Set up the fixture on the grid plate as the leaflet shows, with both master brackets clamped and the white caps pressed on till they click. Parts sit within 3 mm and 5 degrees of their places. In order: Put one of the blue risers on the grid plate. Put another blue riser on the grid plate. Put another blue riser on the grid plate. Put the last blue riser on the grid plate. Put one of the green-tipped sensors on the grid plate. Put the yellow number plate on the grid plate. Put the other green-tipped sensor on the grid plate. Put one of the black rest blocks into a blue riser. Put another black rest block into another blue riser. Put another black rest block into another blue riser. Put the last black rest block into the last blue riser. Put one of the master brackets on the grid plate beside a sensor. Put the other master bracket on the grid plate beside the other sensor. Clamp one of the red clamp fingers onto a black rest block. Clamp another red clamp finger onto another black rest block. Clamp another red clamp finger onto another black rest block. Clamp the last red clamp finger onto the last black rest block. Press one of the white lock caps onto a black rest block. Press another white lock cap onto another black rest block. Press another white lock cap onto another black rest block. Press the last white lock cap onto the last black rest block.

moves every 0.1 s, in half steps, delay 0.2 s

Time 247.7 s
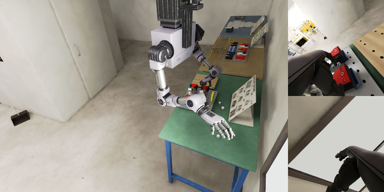C536 R574686398522584450555447435096t515488623i526605624m505606625r484606622l460602603e508694496 L624764618500600496593499463035t516488616i524419617m505456566r488459559l473461553e595666643

Lt500503502i500497503m500501509
Lt499509507i501489508m500498523
Lt499517508i501482508m500478543r500500501
Lt500519505i502482503m500445545r500500502l500501501
Li501490500m500447528
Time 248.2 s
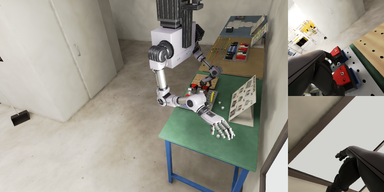C536 R574686398522584450555447435096t515488623i526605624m505606625r484606622l460602603e508694496 L624764618499600496593499463047t515495620i525409623m505456587r489460564l473462558e595666643

Lm500461508
Lt500502500i500499500m500483500
hold
Lt500501500
hold
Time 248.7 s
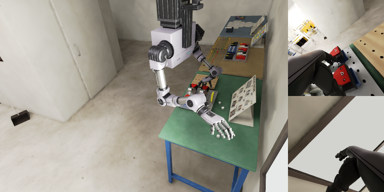C536 R574686398522584450555447435096t515488623i526605624m505606625r484606622l460602603e508694496 L624764618499600496593499463096t515512623i526395624m505395625r489460566l473462559e595666643

L500496500t500499500i499505501m500502500
L500480500500496500500t500495501i499509501m500505500
L502460499500492500500t500492502i499511501m500509500
L505440497500488500500t500489501i499510500m500510500
L509428490500486500500t500489501i499510500m500511500
L516418477500484500500t500492500i499510500m500510500
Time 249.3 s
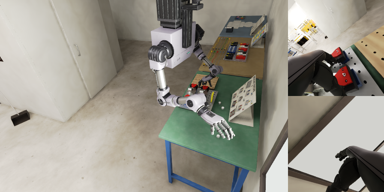C536 R574686398522584450555447435096t515488623i526605624m505606625r484606622l460602603e508694496 L624760618500600496594499465092t515508624i525404626m505399625r489460566l473462559e598661647

L523418465500484502500i499510500m500511500
L529426448500482502500t500498498i499510500m500511500
L539440433500482502500t500495499i499510500m500511500
L548462421500480502500t500492500i500505500m500510500
L554482416500480502500t500490500i500504500m500505500
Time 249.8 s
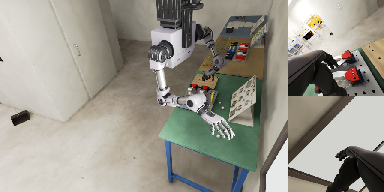C536 R574686398522584450555447435096t515488623i526605624m505606625r484606622l460602603e508694496 L629740611501600497598498479063t515496625i523420626m505417625r489460566l473462559e626632651

L552508414500480500500t500489500m500504500
L551530418502482500500t500497500i500503500
L545556427502482500500t501488498i499507498m500508498r500500498l500500499
L538574439502482499500t500499500i500499500m500501500r500500501l500500501
L526588455502482499500i500498500r500500501l500500501
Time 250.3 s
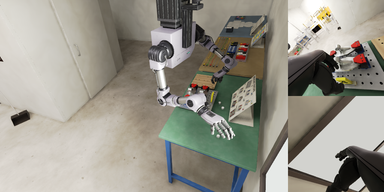C536 R574686398522584450555447435096t515488623i526605624m505606625r484606622l460602603e509694497 L642737590500600498600500496041t515483624i523427626m505427625r489460566l473462559e620656642

L519596466500482498500t499501501i500496501m500496501r500500501
L512602476500482498500
L508598485502482499500
L504590491502484499500
L501574494502488499500
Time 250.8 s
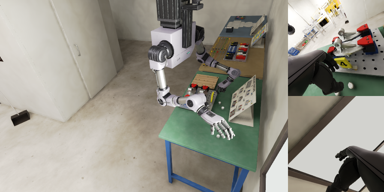C536 R574686398522584450555447435096t515488623i526605624m505606625r484606622l460602603e509694497 L649760578500600499599500513038t515480624i523427626m505427625r489460566l473462560e611681616

L500562498500490498500
L499550498500492498500
L500530500
hold
hold
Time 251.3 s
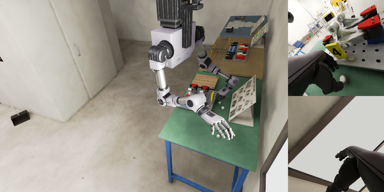C536 R574686398522584450555447435096t515488623i526605624m505606625r484606622l460602603e509694497 L650779577500600500597500525038t515479625i523427626m505427625r489460566l473462560e613686601

hold
L502518499
L502534499
L501538496
L498532500
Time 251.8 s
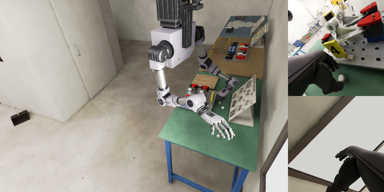C536 R574686398522584450555447435096t515488623i526605624m505606625r484606622l460602603e508694496 L650782577501600500597499525038t515479625i523427626m505427625r489460566l473462560e613686599

L500518500500500500500
L500506500
hold
hold
Lt500497500i500503500m500502500
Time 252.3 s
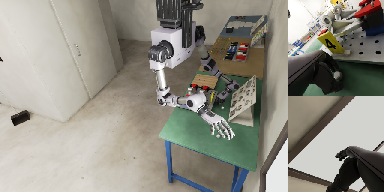C536 R574686398522584450555447435096t515488623i526605624m505606625r484606622l460602603e509694497 L650788577500600500597500525038t515479625i523427626m505427625r489460566l473462560e617686590

Lt500494500i499506500m500505500
Lt500494500m500505500
Lt500495500i499506500m500505500
Lt500495500i499506500m500505500
Lt500495500i499506500m500505500
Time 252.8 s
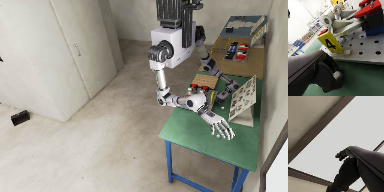C536 R574686398522584450555447435096t515488623i526605624m505606625r484606622l460602603e508694496 L650788577500600500597500525027t515474625i522433626m505432625r489460566l473462560e617686590

Lt500495500i499506500m500505500
Lt500501500i500501500m500505500
Lt500497499i500504499m500501500
Lt502482495i499510497m500506497r500500498l500500498
Lt504468487i499517494m500512494r500500497
Lr500500497l500500497
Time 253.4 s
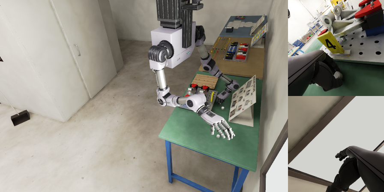C536 R574686398522584450555447435096t515488623i526605624m505606625r484606622l460602603e508694496 L650788577500600500597500525019t515472625i522438626m505438626r489460566l473462560e617686591

Lt504470488i499517494m500513494r500500497
Lt504471489r500500497l500500498
Lr500500497l500500498
Lr500500497l500500498
hold
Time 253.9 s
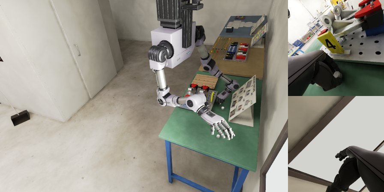C536 R574686398522584450555447435096t515488623i526605624m505606625r484606622l460602603e508694496 L650788577500600500597500525015t514469624i522439626m505438625r489460562l473462557e617686591

L500498500r500499497l500499498
L500480500
L500456502
L499436504t504469487i499518493m500514493r500499499l500499498
L499422506t505466485i498520492m500516492
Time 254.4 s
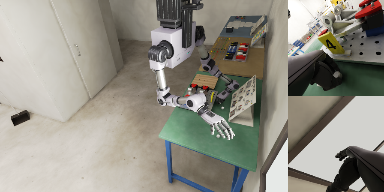C536 R574686398522584450555447435096t515488623i526605624m505606625r484606622l460602603e508694496 L650787576500600500597500525015t515469624i522438626m505438625r488459557l473462554e616686592

L496410509t505463482i498522491m500518491r500498499
L492398517t506461480i498523490m500519490l500499499
L487400526500498502500
L482402533
L474410547
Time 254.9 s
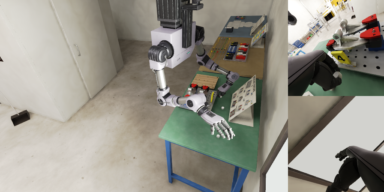C536 R574686398522584451555447435096t515488623i526605624m505606625r484606622l460602603e508694496 L649765579501600500597499525015t514468624i522439626m505438625r488457556l472460551e611682615

L466420562
L459442574
L453464583
L451486589
L451502591
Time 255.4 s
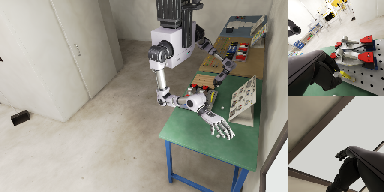C536 R574686398523584451555447435096t515488623i526605624m505606625r484606622l460602603e508694496 L642743592501600501597499526015t514468624i522439626m505438625r488457556l472460551e619653644

L451520591
L457536582
L465548566t506465483i498522491m500518491
L477554542t507464483
L486552521t507462481i498523490m500519490
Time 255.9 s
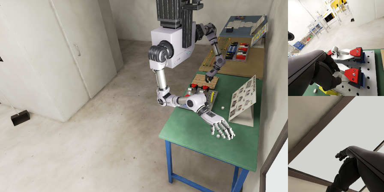C536 R574686398522584450555447435096t515488623i526605624m505606625r484606622l460602603e508694496 L629746615500600500597500526015t514468624i522439626m505438625r488457556l472460551e628628651

L493544511
L500524502
hold
hold
hold
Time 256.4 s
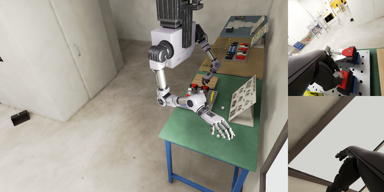C536 R574686398522584450555447435096t515488623i526605624m505606625r484606622l460602603e508694496 L626757621500600500597500526015t515468624i522439626m505438625r488457556l472460551e612645653

L501508502
L501518502502500499500
L500522500
L500518500
L502510500
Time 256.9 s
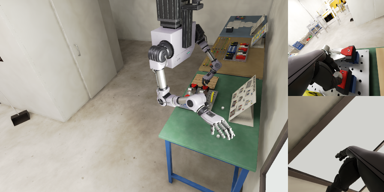C536 R574686398522584450555447435096t515488623i526605624m505606625r484606622l460602603e508694496 L626759622500600501597499526015t515468624i522439626m505438625r488457556l472460551e610647652

hold
hold
hold
L502506500
L502514500
L502518500
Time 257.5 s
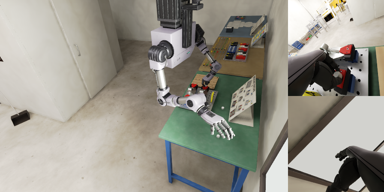C536 R574686398522584450555447435096t515488623i526605624m505606625r484606622l460602603e508694496 L626762622501600501597499526015t515468624i522439626m505438625r488457556l472460551e607651651

L500520500
L502520500t505461480
L502518500
L502510500
L500502500
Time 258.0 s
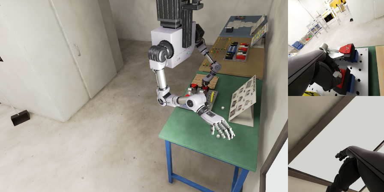C536 R574686398522584450555447435096t515488623i526605624m505606625r484606622l460602603e508694497 L626763622500600501597500526015t514468624i522439626m505438624r488457556l472460551e606653650

L500498500
L500494500
hold
hold
hold
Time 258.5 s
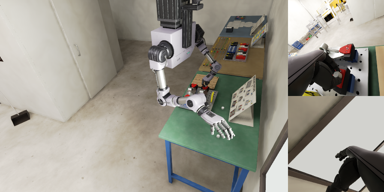C536 R574686398522584450555447435096t515488623i526605624m505606625r484606622l460602603e509694496 L626762622500600501597499526015t514468624i522439626m505437625r488457556l472460551e607652651

Lt503479493i499512496m500510496
Lt501500500i500501500m500501500
Lt500501500i500499500m500499500
hold
Lt500499499i500499499m500499499
Lt500500499
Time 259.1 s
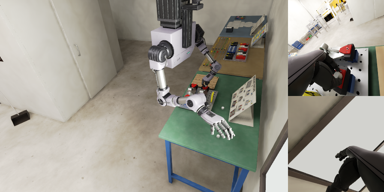C536 R574686398522584450555447435096t515488623i526605624m505606625r484606622l460602603e509694496 L626762622501600501597499526019t514470625i522437626m505436626r488457556l472460551e607652651

Lt500504500i500496500m500496500
Lt500508500i501491500m500491500r500502504l500501504
Lt501510500i501491500m500489500r500501505
Lt501506500m500494500r500501505l500501504
Lm500499500r500501505l500501504
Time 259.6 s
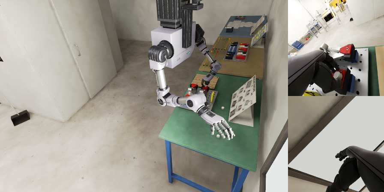C536 R574686398522584450555447435096t515488623i526605624m505606625r484606622l460602603e508694496 L626762622501600501597499526032t514476624i523430626m505429625r488458558l472461553e607651651

Li500500499m500502500r500501505l500501504
Lt500499500r500501504l500501503
hold
Lr500501501
hold
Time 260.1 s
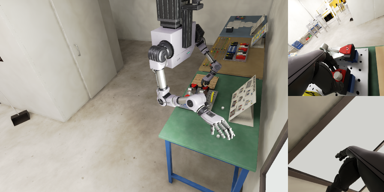C536 R574686398522584450555447435096t515488623i526605624m505606625r484606622l460602603e508694496 L626762622501600501597499526038t515479624i523427625m505427625r489460566l473462559e607651651

hold
L500480500
L503462495500498500500
L513460472500490500500
L520470445500482502500
L527480422498478501500
L535488410498474500500
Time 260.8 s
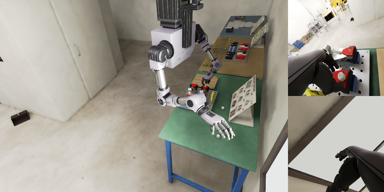C536 R574686398522584450555447435096t515488623i526605624m505606625r484606622l460602603e508694496 L627756620501600501596499529038t515479624i523427625m505427625r489460566l473462559e613644653

L536492404500474500500
L537496402500472500500
L536500404498472500500
L537504402498472500500
L537510402500474500500
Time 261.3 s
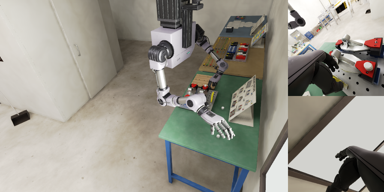C536 R574686398522584450555447435096t515488623i526605624m505606625r484606622l460602603e509694497 L636752596500600501587499550038t515479624i523427625m505427625r489460566l473462559e614652647

L534518403500474500500
L533532409498474500500
L531546417499474498500
L526562430500474498500
L520572445500474498500
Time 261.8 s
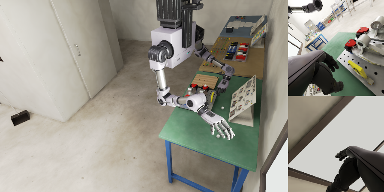C536 R574686398522584450555447435096t515488623i526605624m505606625r484606622l460602603e509694497 L645757571499600500572500569038t515479624i523427625m505427625r489460566l473462559e609673630

L513574464500478498500
L507568481500482498500
L504558493499484498500
L503544497499488498500
L500524500500494498500
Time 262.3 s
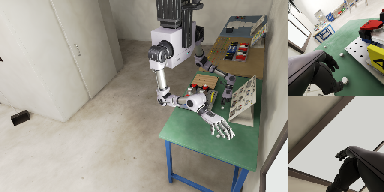C536 R574686398522584450555447435096t515488623i526605624m505606625r484606622l460602603e509694497 L650775558499600500556500583038t515479624i523427625m505427625r489460566l473462559e606686610

L500506500
hold
hold
L500518498
L500534498
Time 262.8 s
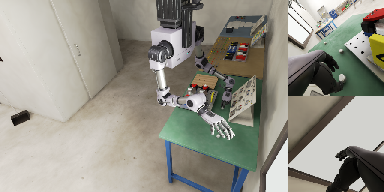C536 R574686398522584450555447435096t515488623i526605624m505606625r484606622l460602603e508694496 L650780557500600500551500586038t515479624i523427625m505427625r489460566l473462559e606687606

L501538496
L500530500
L500518500
hold
hold
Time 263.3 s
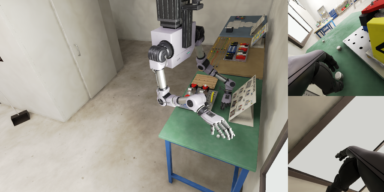C536 R574686398522584450555447435096t515488623i526605624m505606625r484606622l460602603e509694496 L650788557500600500551500586038t515479624i523427625m505427625r489460566l473462559e608688600

hold
Lt500499500m500501500
Lt500496500i500503500m500504500
Lm500504500
Lt500496500i500503500m500504500
Lt500497500i500503500m500504500
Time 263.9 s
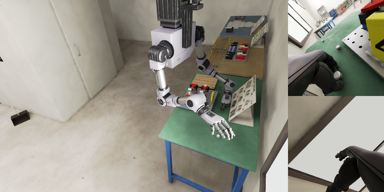C536 R574686398522584450555447435096t515488623i526605624m505606625r484606622l460602603e508694496 L650788557500600500551500586033t515477624i523428625m505429625r489460566l473462559e608688599

Lt500497500m500504500
Lt500497500i500503500m500504500
Lt500497500m500504500
Lt500496500i500503500m500504500
Lt500496500m500504500
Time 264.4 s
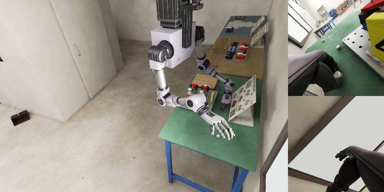C536 R574686398522584450555447435096t515488623i526605624m505606625r484606622l460602603e508694496 L650788557500600500551500586024t515472624i522432625m505435625r489460566l473462559e608688599

Lt500501500i500503501m500499500
Lm500499500
Li500504500
Li499506500
hold
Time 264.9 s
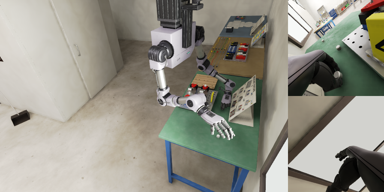C536 R574686398522584450555447435096t515488623i526605624m505606625r484606622l460602603e508694496 L650788557500600500551500586021t515472624i522436626m505436625r489460566l473462559e608688599

Lt501492499i500503499m500504499
Lt502480495i500507497m500509497r500500497l500500498
Lt503470489i499512495m500513494
Li499514494r500500497l500500497
Lt503472489i499516494m500513494r500500497
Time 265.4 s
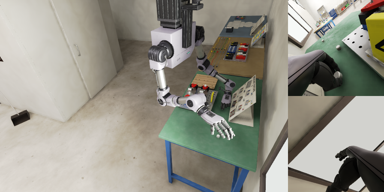C536 R574686398522584450555447435096t515488623i526605624m505606625r484606622l460602603e508694496 L650788557500600500551500586017t515470624i522438626m505439625r489460564l473462558e608688599

Ll500500498
Lr500500497l500500498
Lr500499497l500500498
L500496500
L500480500r500499498l500499498
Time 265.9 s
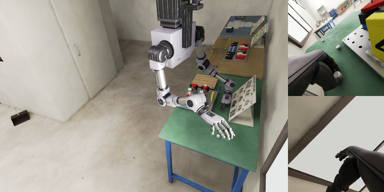C536 R574686398522584450555447435096t515488623i526605624m505606625r484606622l460602603e508694496 L650788557500600500551500586016t515469624i522438625m505439625r489460560l473462555e608688599

L500458502
L497438503r500499498l500499498
L491424504t504469487i499518493m500515493l500499499
L480414505t505466484i498520492m500517492r500499499l500499499
L467408508t506462482i498522491m500519491r500499499l500499499
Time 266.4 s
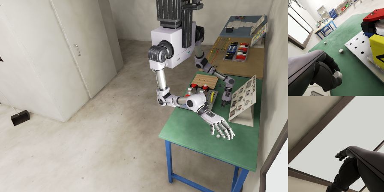C536 R574686398522584450555447435096t515488623i526605624m505606625r484606622l460602603e508694496 L650778557501600501551499586015t514469624i522438625m505439625r488458557l473461552e605687606

L450414512
L433426514
L417444519t506462481i498521491
L406464522
L397482524
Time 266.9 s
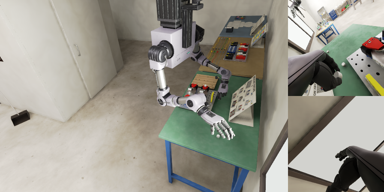C536 R574686398522584451555447435096t515488623i526605624m505606625r484606622l460602603e508694496 L637756560501600501551499586015t514469624i522439625m505439625r488457555l472460551e599678628

L395494524
L398502522t505469487i499518493m500515493
L400506523t504473489i499516494m500513494
L415510520500500502500
L432512516
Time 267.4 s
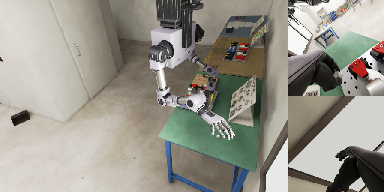C536 R574686398522584450555447435096t515488623i526605624m505606625r484606622l460602603e508694496 L610753566501600500551499586015t515469624i522439625m505439625r488457555l472460551e579671640

L450518512
L465522508
L483516504
hold
hold
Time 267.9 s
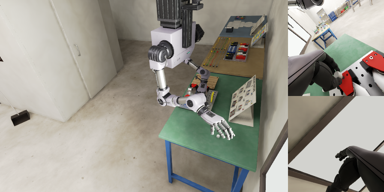C536 R574686398522584450555447435096t515488623i526605624m505606625r484606622l460602603e508694496 L595757570500600500551500586015t515469624i522439625m505439625r488457555l472460551e562668638

L500508500
L500518500
L500522500500500498500
L500518500
L500510500
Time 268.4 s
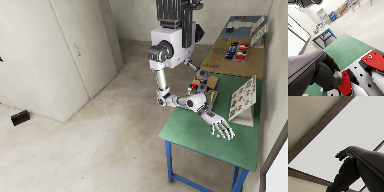C536 R574686398522584450555447435096t515488623i526605624m505606625r484606622l460602603e508694496 L595760570500600500551500586015t515469624i522439625m505439625r488457555l472460551e561669637

L500504500
hold
hold
L500506500
L500514500
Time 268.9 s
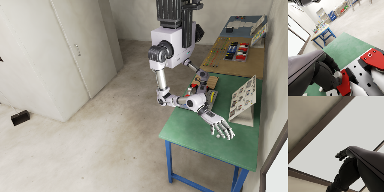C536 R574686398522584450555447435096t515488623i526605624m505606625r484606622l460602603e508694496 L595762570501600500551499586015t515469624i522439625m505439625r488457555l472460551e560671635

L500518500
L500522500t504469487i499517493m500514493
Lt504465484i498519492m500516492
Lt505461482i498520492m500517492
L501510502
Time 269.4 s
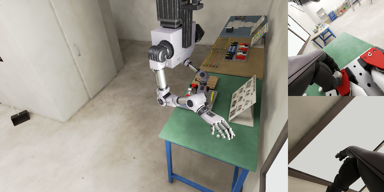C536 R574686398522584450555447435096t515488623i526605624m505606625r484606622l460602603e508694497 L595763570501600500551500586015t515469624i522439625m505440624r488457555l472460551e560671634

L501502502
L502498500
L502496500
L500496500
Lt504466484i498520492m500517491
Lt505463481i498521491m500519490
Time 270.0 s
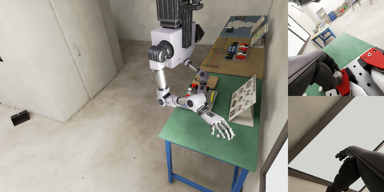C536 R574686398522584450555447435096t515488623i526605624m505606625r484606622l460602603e509694496 L595763570501600500551499586015t515469624i522438625m505439625r488457555l472460551e560671635

hold
Lt503471488i499516494m500514493
Lt501490497i500506498m500505498
Lt500501500i500499500m500499500
hold
Li500499500m500499500
Lt500500499
Lt500502500i500498500m500497500
Lt500506500i501494500m500493500r500501503l500501502
Lt500509500i501491500m500490500r500501505l501502505
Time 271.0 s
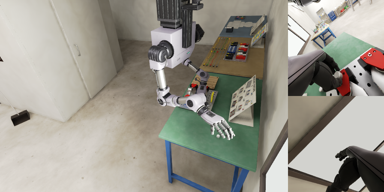C536 R574686398522584450555447435096t515488623i526605624m505606625r484606622l460602603e508694496 L595762570501600500551499586020t515471624i522436626m505437625r488457555l472460551e560671635

Lt500507500m500493500r500501506l501502506
Lt500503500r500501506l500501505
Lr500501505l500500504
Lr500501504
hold
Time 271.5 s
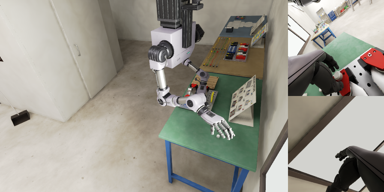C536 R574686398522584450555447435096t515488623i526605624m505606625r484606622l460602603e508694496 L595762570501600500551499586038t515480624i523427626m505427625r489459562l473462557e560671635

hold
L500480500
L505462497
L519460482
L537466460
